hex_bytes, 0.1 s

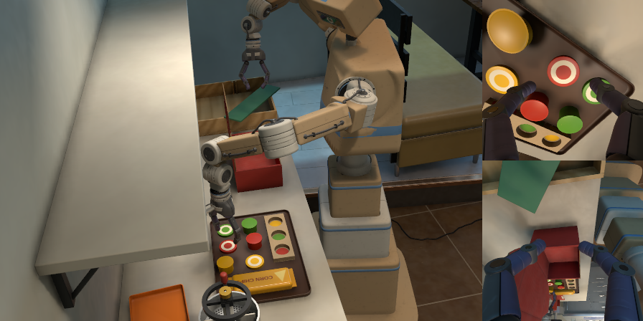R -38 1009 1979, -2 94 -35, 100 0 -6, 42, tips 0 -30 146, 0 29 146. L -156 1163 1295, 0 100 0, -66 0 75, 71, tips 0 44 146, 0 -43 147. Base. Camera 2049, -5 57 82, 100 9 0

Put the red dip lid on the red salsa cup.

800800800800800800A8D8008008008008008008038008308008008006FE800800800800800800800800800
